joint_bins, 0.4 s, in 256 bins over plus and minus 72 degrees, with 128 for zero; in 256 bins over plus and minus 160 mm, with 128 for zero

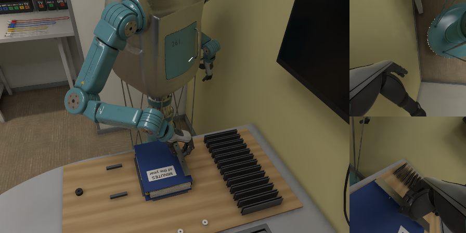R joints -8 37 2 118 63 -72 -44, 342 -271 848, 1 0 -100, 54 84 1, 16, tips 17 30 124, 21 61 125, 4 61 125. L joints -47 16 0 134 -4 -100 17, 15 318 785, -80 14 -59, -60 -29 75, 96, tips 15 12 123, 21 -106 124, 4 -106 125. Torso joints 354. Base. Camera 728 -795 1592, -47 59 -66, 77 63 2

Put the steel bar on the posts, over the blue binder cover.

128 127 127 126 127 130 126 2 128 128 128 128 128 128 128 128 128 128 128 128 128 128 128 128 255 128 128 128 128 128 128 128 128 128 128 128 128 128
